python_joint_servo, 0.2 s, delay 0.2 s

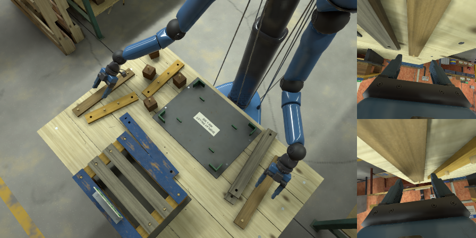R joints 37 28 48 39 -35 -53, 646 -545 42, 76 -12 -64, 16 99 0, 73. L joints 33 3 91 31 -53 -42, 562 422 83, 76 0 -64, -1 100 -1, 73. Torso joints 801. Base. Camera 944 223 1328, -31 -24 -92, -61 79 0
right.servo_j([0.651, 0.481, 0.835, 0.685, -0.611, -0.918])
right.gripper.move(0.073)
left.servo_j([0.583, 0.045, 1.586, 0.549, -0.928, -0.741])
left.gripper.move(0.073)
torso.move(0.801)
base.move(0.000, 0.000, 0.000)

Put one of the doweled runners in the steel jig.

right.servo_j([0.647, 0.576, 0.577, 0.863, -0.492, -1.125])
left.servo_j([0.582, 0.046, 1.585, 0.548, -0.927, -0.740])
